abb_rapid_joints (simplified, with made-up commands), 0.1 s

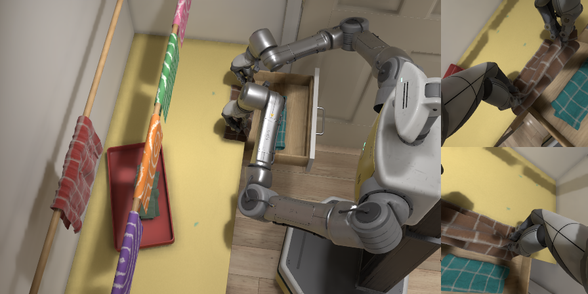R joints 22 57 -29 117 47 -87 50, 556 -365 822, -31 3 -95, 94 -10 -31, 0, tips 17 44 134, 26 56 136, 6 56 136, -11 51 132. L joints 55 0 -62 90 32 -99 71, 530 -180 826, -30 6 -95, -93 19 31, 0, tips 17 -40 135, 24 -55 136, 6 -55 137, -12 -51 131. Torso joints 701. Base. Camera 344 764 2441, 13 -46 -88, -96 -27 0
T_ROB_R: MoveAbsJ [21.9,56.7,-28.9,116.9,46.6,-87.1,50.2], v10, fine, tool0;
T_ROB_R: g_MoveTo 0.0;
T_ROB_R: Set_thumb [17.4,43.7,134.4];
T_ROB_R: Set_index [26.4,56.0,136.3];
T_ROB_R: Set_middle [6.4,55.6,136.0];
T_ROB_R: Set_ring [-11.2,51.0,131.6];
T_ROB_L: MoveAbsJ [54.7,-0.2,-62.5,90.1,31.7,-99.3,71.2], v10, fine, tool0;
T_ROB_L: g_MoveTo 0.0;
T_ROB_L: Set_thumb [16.7,-40.1,135.4];
T_ROB_L: Set_index [23.6,-54.8,135.8];
T_ROB_L: Set_middle [6.5,-55.5,136.6];
T_ROB_L: Set_ring [-11.7,-51.4,131.3];
Set_torso [700.5];
Set_base [0.0,0.0,0.0];

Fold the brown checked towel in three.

T_ROB_R: MoveAbsJ [22.7,57.4,-28.3,117.3,48.5,-88.7,50.3], v50, fine, tool0;
T_ROB_R: Set_thumb [20.8,72.8,120.7];
T_ROB_R: Set_index [21.0,36.6,127.5];
T_ROB_R: Set_middle [5.8,45.2,130.8];
T_ROB_R: Set_ring [-11.2,51.8,131.6];
T_ROB_L: MoveAbsJ [56.4,0.6,-62.7,90.9,34.5,-99.8,72.5], v80, fine, tool0;
T_ROB_L: Set_thumb [20.7,-72.8,120.9];
T_ROB_L: Set_index [20.6,-36.9,128.1];
T_ROB_L: Set_middle [5.7,-45.2,131.1];
T_ROB_L: Set_ring [-11.7,-51.6,131.2];
Set_base [-0.2,0.0,0.0];
